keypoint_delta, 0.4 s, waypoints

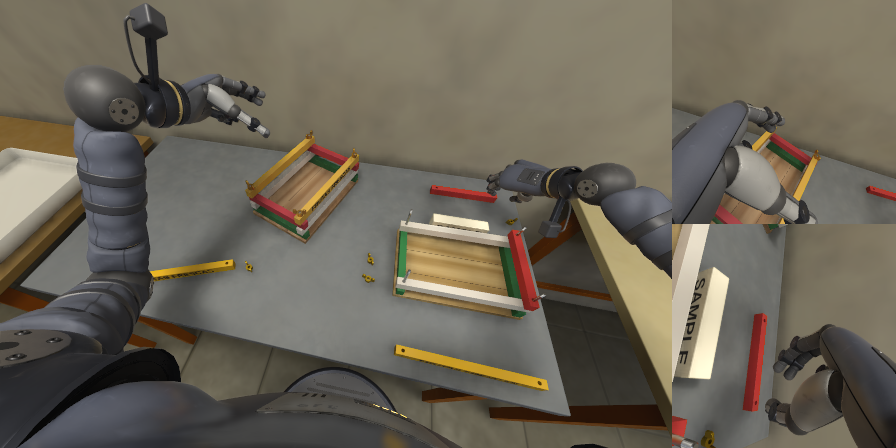R 433 488 449, 33 85 40, -76 -1 65, 29, tips 15 25 124, 24 69 125, 6 69 125, -10 40 66, -22 39 59. L -140 264 446, 78 58 21, 25 1 -97, 96, tips 15 12 123, 23 -106 124, 6 -106 125, -10 -40 67, -22 -39 60. Base. Camera 625, 0 81 59, 100 0 0

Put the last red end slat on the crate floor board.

R469527570521495450560496468t500500500i500500500m500500500r500500500l500500500 Lt500500500i499500500m500500500r500499500l500499501 B500500500
